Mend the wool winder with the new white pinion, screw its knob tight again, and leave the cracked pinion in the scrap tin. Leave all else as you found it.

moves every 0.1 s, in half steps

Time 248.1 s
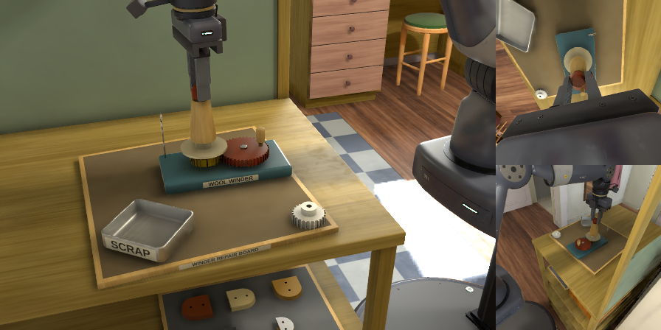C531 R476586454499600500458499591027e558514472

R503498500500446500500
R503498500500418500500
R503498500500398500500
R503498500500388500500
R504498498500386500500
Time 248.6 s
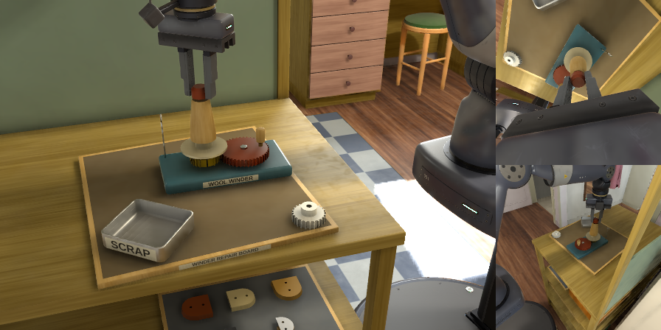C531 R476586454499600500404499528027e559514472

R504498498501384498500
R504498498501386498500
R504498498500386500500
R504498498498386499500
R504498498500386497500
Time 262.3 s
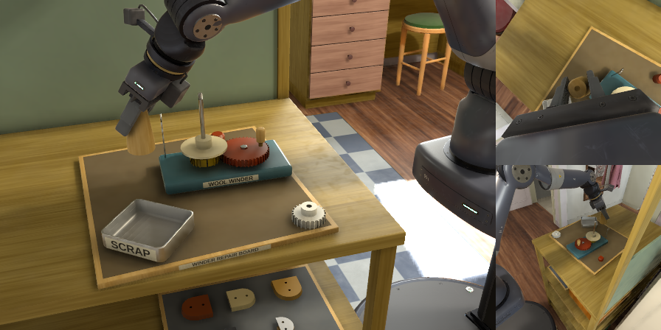C531 R448594439446582520536500593035e554521459

R480572489500506500500
R489568494499504502500
R497550497499502502500
R500530500500502500500
R502512501
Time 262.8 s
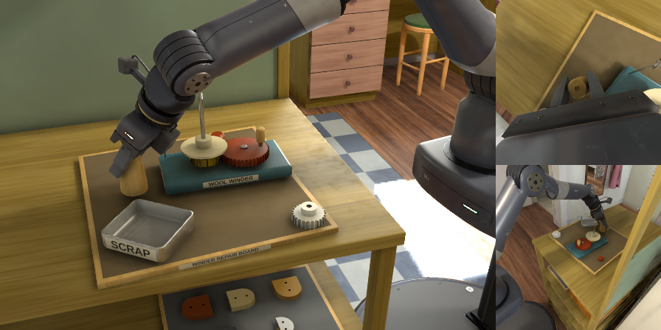C531 R445610437447582523540500592035e547529456

hold
hold
R500498503
hold
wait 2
R500504503497500497500
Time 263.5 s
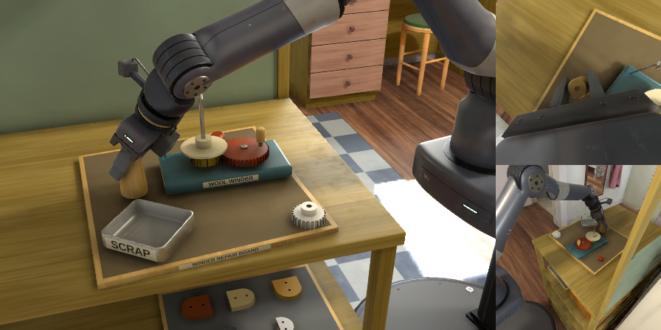C531 R445610437447582523540500592035e547529456

R497508503495500496500
R497512503495500496500
R497512503495500496500
R500512503
R500508503
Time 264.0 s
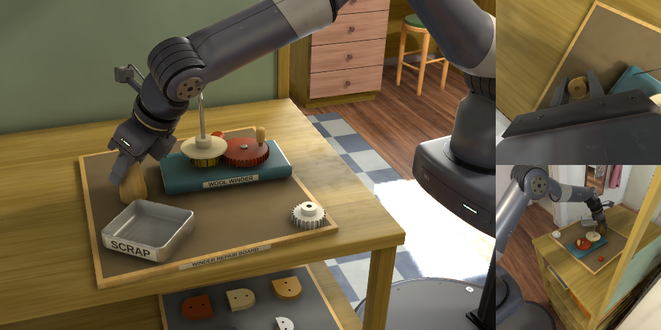C531 R444614437450584520540502592035e545531456

R502506501
hold
hold
R503506500500500500523
hold
hold
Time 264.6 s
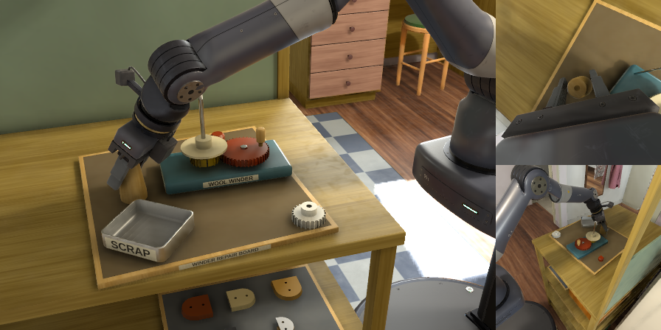C531 R444615437450584520540502592045e545531456

hold
hold
hold
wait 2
R502488501
R502476501
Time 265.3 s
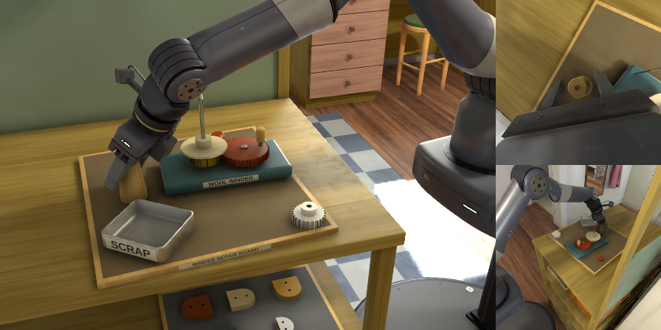C531 R444613437449584520540502592058e545531456

R502458501500498500500
R503440503500496500500
R508422506500496500500
R517414511500496500492
R533416519502492501500
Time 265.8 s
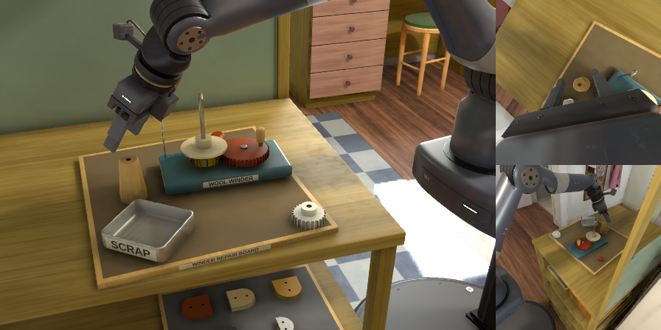C531 R447595439449584518536502593050e551524459

R550426527502490501500
R565444534502488501500
R574460539502488501500
R578470540502488501500
R578476540502488501500
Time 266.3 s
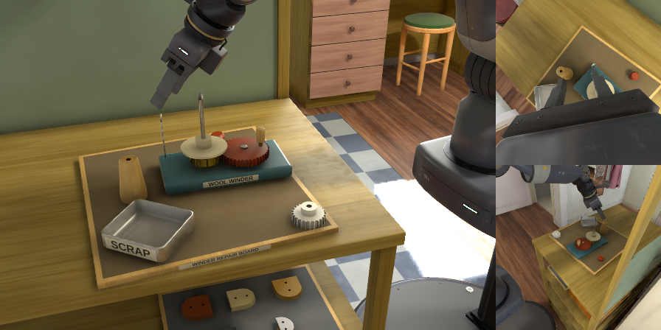C531 R465583448445583513525501597050e569508468

R571484536502488501500
R559492532502490501500
R536504519
R517512508500498500500
R503510503
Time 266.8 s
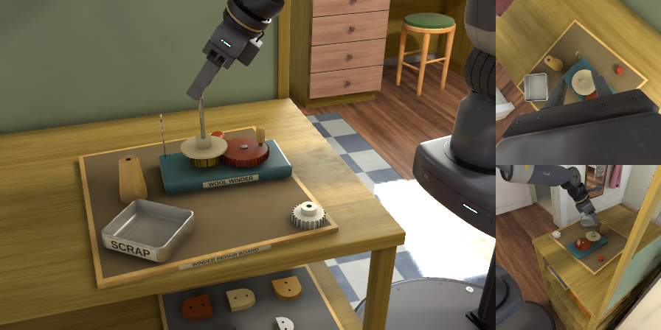C531 R475583454444582511519500598050e582502474

hold
hold
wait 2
R502510501500500500494
R502524501
R500544500
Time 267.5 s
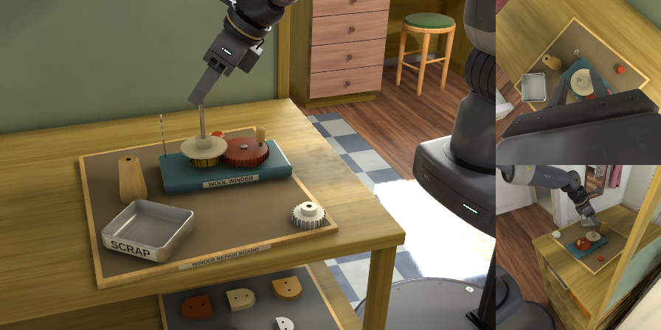C531 R475587454444582511520500598044e581502473

R500562500
R502572501
R502566501
R502552501
R502540501
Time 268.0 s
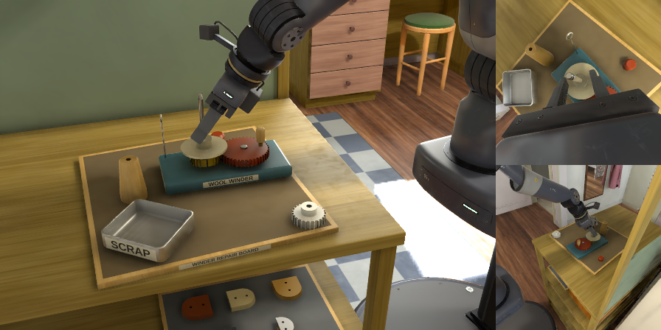C531 R475603454444582511519500598044e573506471

R500528500
R500522500
R502512501
hold
hold
R502500501500500500477
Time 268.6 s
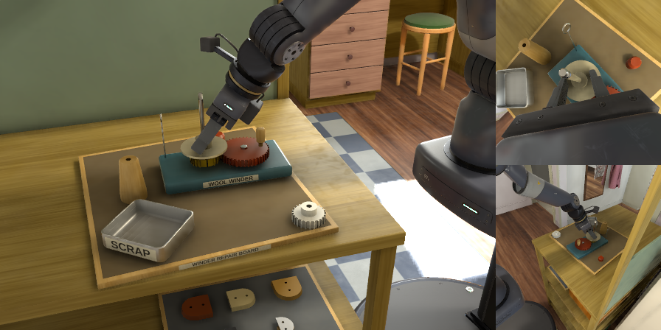C531 R475607453443582511519501598044e571507470

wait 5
R500500500500500500494
hold
hold
hold
hold
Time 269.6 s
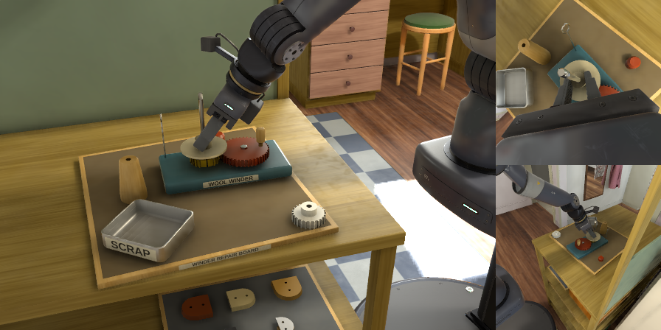C531 R475607454443582511520501598026e571507470

R500492500
R500478500
R500454500
R500436500
R500422500
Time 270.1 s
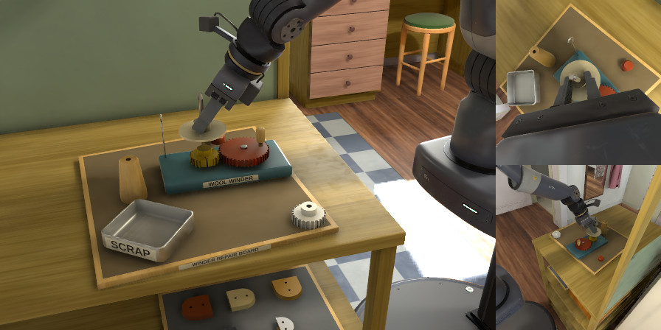C531 R475597454444582511520500598026e575505471

R500414500
R500412500
R503416497
R510434478500496500500
R518458453500492500500
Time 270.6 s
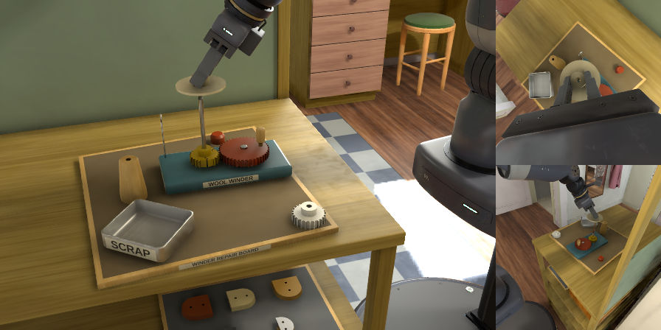C531 R477577450444582510518500598026e584501474

R524496435500490500500
R527528424500488500500
R529550423500484500500
R526560429500484500500
R521572448498488499500
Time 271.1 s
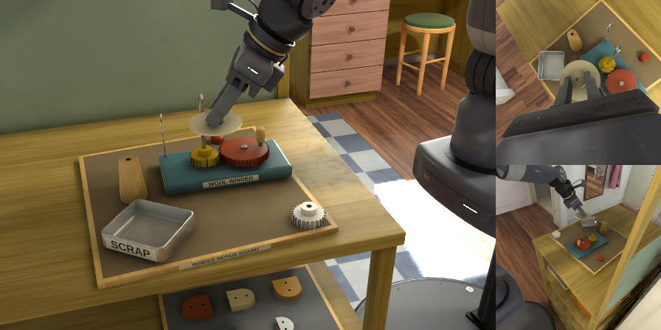C531 R484588431443582503505500600026e583502468

R514582463498492499500
R509592479500494500500
R505594491500494500500
R501584498499494502500
R502570501499496502500
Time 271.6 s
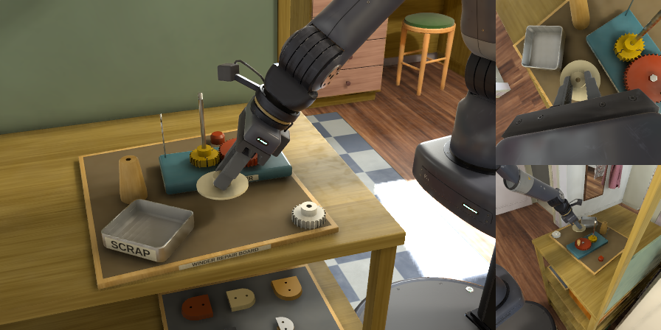C531 R485611427442582500500500600026e574508461

R502548501
R500530503498498499500
R500512503
R500502503500500500500
R502498501
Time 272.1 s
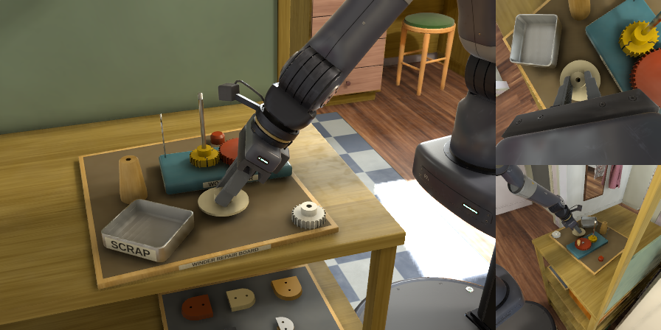C531 R485617427443582499499500600026e570510459

hold
hold
R500504503
R500510503
R500512503
R502512501
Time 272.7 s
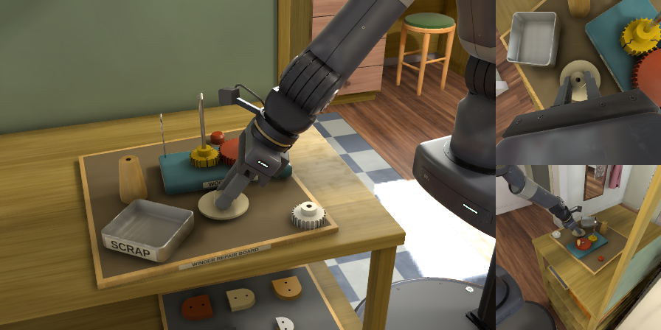C531 R485619427443582499499500600026e569511459

R502510501
R502508501
hold
hold
R500500503
R500498503502500501518
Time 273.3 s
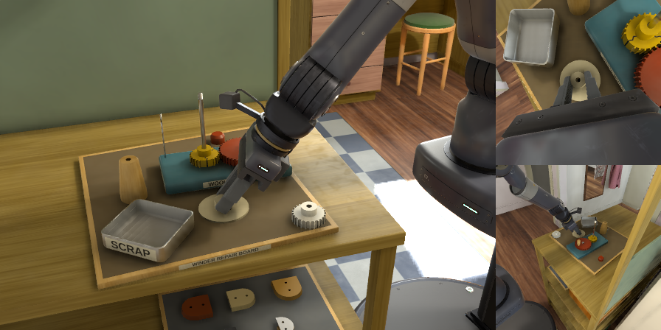C531 R485621427443582499499501600026e568511458

hold
R502498501
hold
hold
hold
R502488501
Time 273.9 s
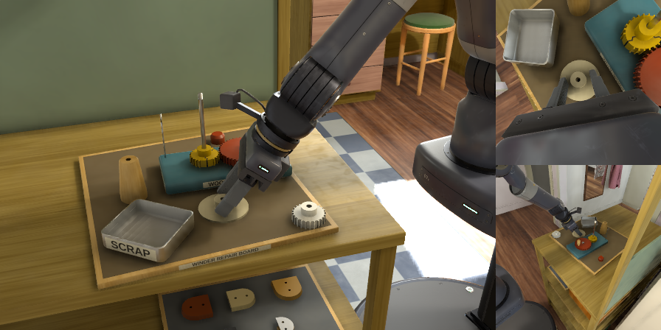C531 R485621427442582499499500600044e568511458

R502476501
R502456501500502500500
R500440503
R499420507500504500500
R497410516500506500503
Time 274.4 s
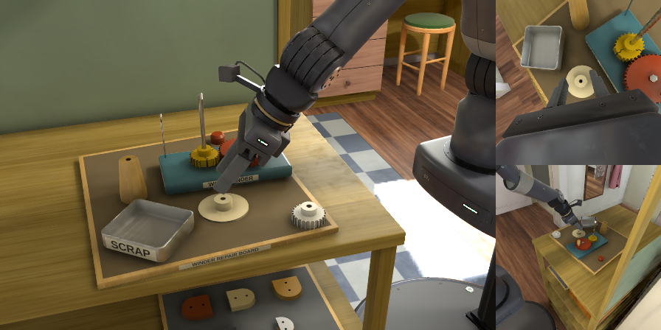C531 R485608427442582500501500600044e575507462

R493410528498506499500
R486414540498508499500
R480424553500512500500
R476432565503512500500
R475440572501512498500
